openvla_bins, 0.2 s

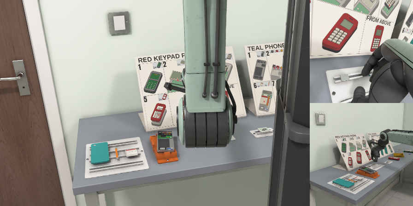R 167 73 1123, 0 88 47, 52 -40 75, 14, tips 22 33 128, 23 80 131, 8 52 90, -13 48 79. Base. Camera 1350, -6 -93 -37

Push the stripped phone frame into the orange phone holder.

120 132 122 125 99 122 32 128 128 128 128 128 128 128 128 128 128 128 128 128 128 128
